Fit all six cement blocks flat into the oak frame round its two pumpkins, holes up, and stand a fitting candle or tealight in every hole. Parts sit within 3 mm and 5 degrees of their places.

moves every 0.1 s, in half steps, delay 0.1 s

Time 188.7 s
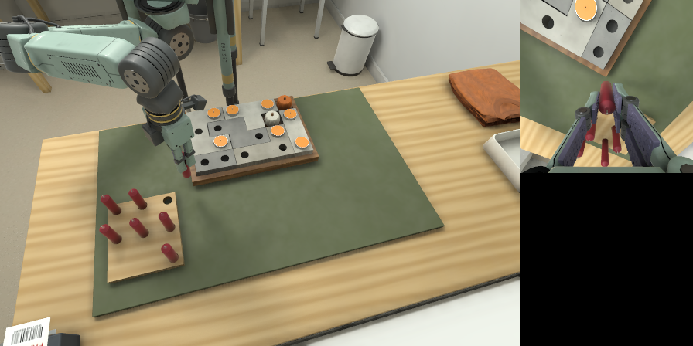C558 R462637342500600500570500428019e382598381

R603500584
R603500582e565490462
R600500581e575498457
R598502579e581502456
R589504572e583510458
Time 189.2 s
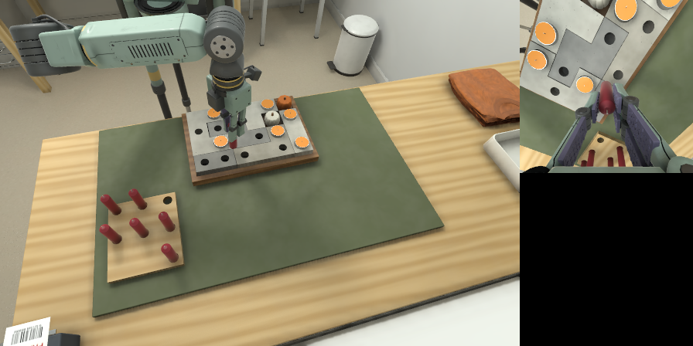C558 R490638365499600500570500428019e399593373

R571514559e570510468
R548522540
R527522520
R511518508
hold
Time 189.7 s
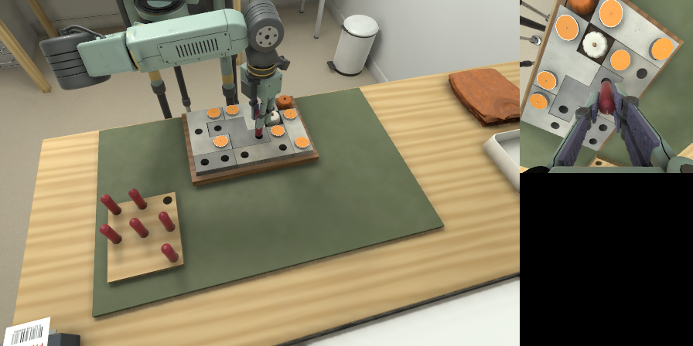C558 R504641377500600500570500428019e415594366

R500502500
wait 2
R500502500
R500506500
R500508500
R500510500
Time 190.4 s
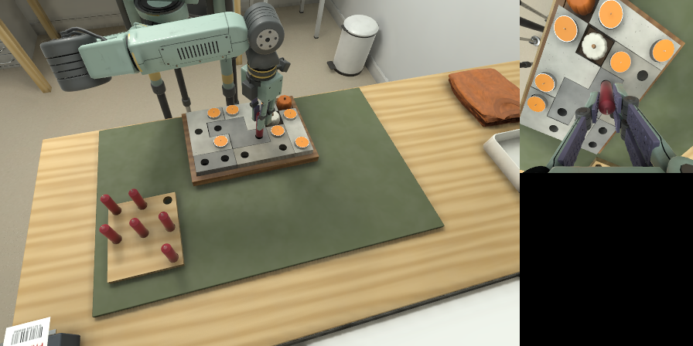C558 R504643377500600500570500428019e415594365

R500510500
R500510500
R500510500
R500510500
R500508500
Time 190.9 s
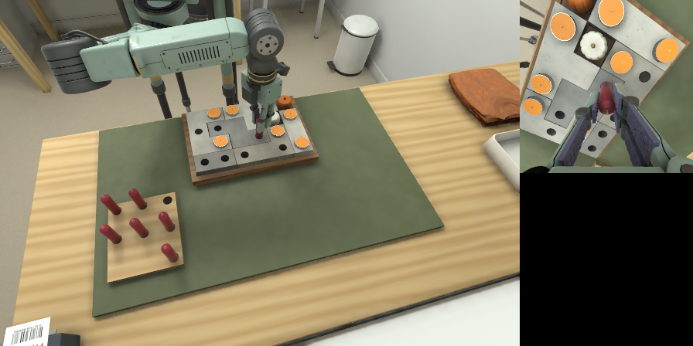C558 R504646377500600500570500428019e415595365

R500508500
R500510500
R500510500
R500508500
hold
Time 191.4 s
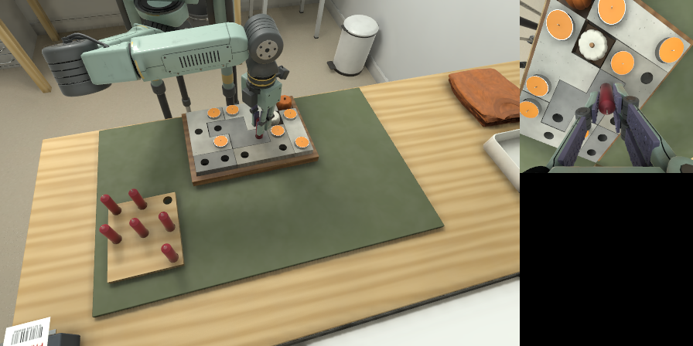C558 R504649377500600500570500429019e415596364

hold
hold
R500500500500500500510
R500500500500500500509
hold
hold
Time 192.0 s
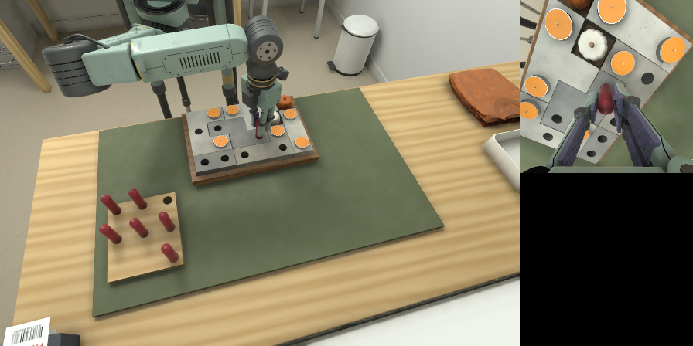C558 R504649377500600500570500428025e415597364

hold
hold
hold
hold
hold
R500490500
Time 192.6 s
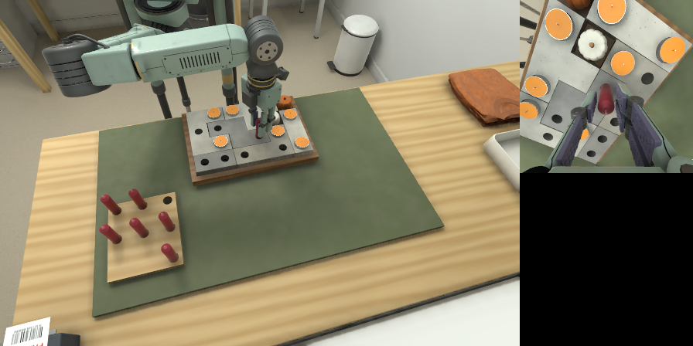C558 R504649377500600500570500428028e415597364

R500478500
R500462500
R500450500
R498444498
R495450493
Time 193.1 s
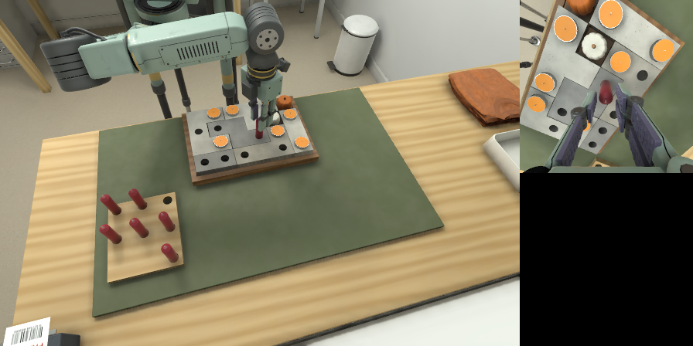C558 R504641377500600500570500428028e415594365

R483466478
R468486462500500500505
R451500440
R438508422
R429512411
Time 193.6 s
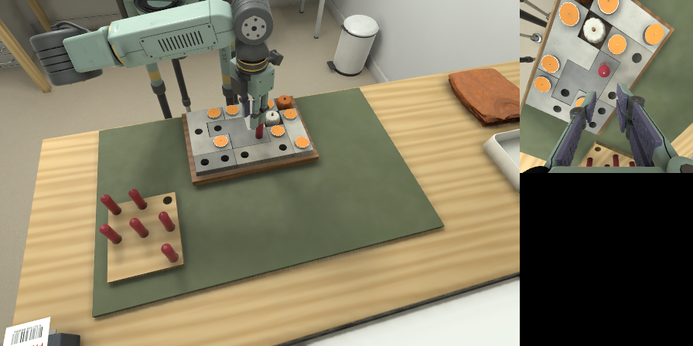C558 R497634368501600500570500429033e409594367

R424512406
R420512404
R419512402498500502500
R422514404e465500521
R424514406e469488525
